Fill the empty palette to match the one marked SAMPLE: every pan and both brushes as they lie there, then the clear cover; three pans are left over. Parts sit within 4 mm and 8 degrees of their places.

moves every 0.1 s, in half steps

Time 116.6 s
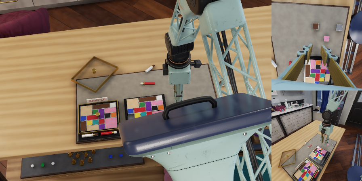C553 R519858504499600499500499400036e534669451

R603502552502508498500
R603504552503506496500
R603504550503506496500
R603506554501508496500
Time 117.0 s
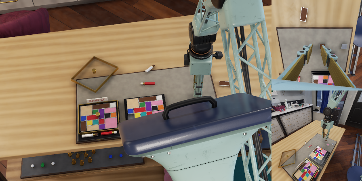C553 R538859513499600499496499400036e549671457

R603508552501508496500
R603510552503508496500
R599514551503508496500
R590516545503508496500
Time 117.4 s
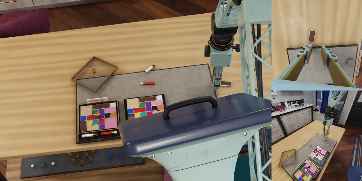C553 R559861524499600499490499401036e563676462

R575520537503506496500
R551520525
R528518515503502496500
R509512506
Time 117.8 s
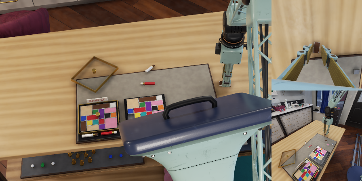C553 R571865530499600499487499401036e571681466

hold
hold
hold
R498510500500502500500
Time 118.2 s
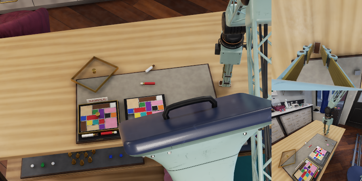C553 R571865530500600500487500401036e570681466

R496518499
R496520499
R498514500
R500508500
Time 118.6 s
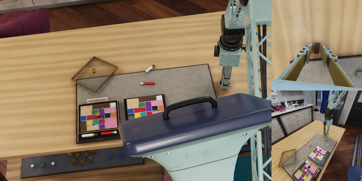C553 R570868530500600500486500401036e570683468

R500506500
hold
R500500500500500500486
hold
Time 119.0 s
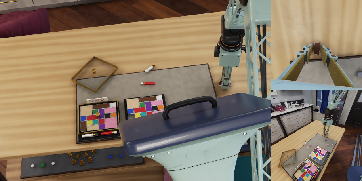C553 R570869530500600500486500401036e570683468

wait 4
R500500500500500500496
hold
hold
R494488497
